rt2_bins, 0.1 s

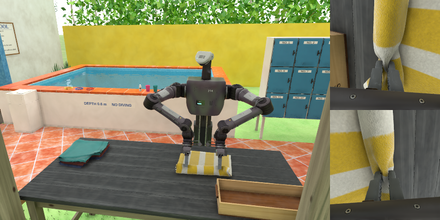R 471 -109 50, 51 0 -86, 86 0 51, 12. L 464 110 51, 51 0 -86, -86 0 -51, 8. Base. Camera 1750 -44 898, -93 -15 -34, -16 99 -1

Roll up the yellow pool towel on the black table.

0 123 128 125 127 118 128 234 124 128 125 128 117 128 238 128 128 128
